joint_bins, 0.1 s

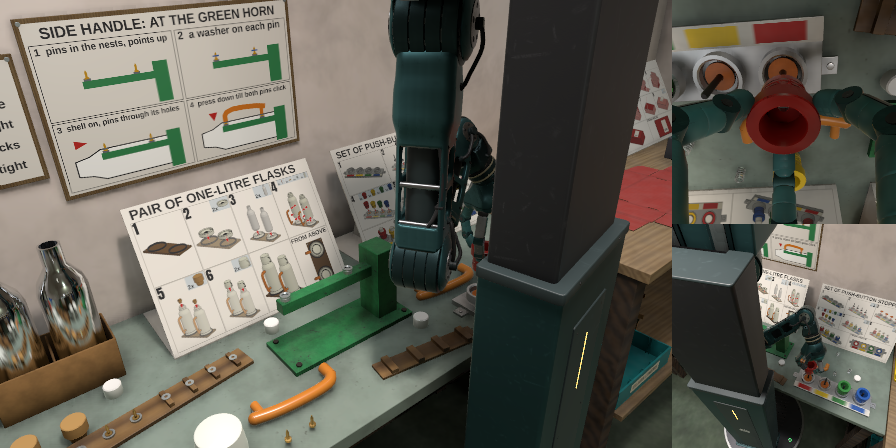R joints 70 -13 139 -37 -104 -132, 94 -227 874, 0 0 -100, 71 71 0, 48, tips 0 -33 152, 28 16 153, -28 16 152. Torso joints 684. Base. Camera -327 627 1391, 63 -64 -44, -73 -68 -5

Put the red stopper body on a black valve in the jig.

128 127 125 128 131 131 57 128 128 128 128 128 128 128 128 128 128 128 128 128
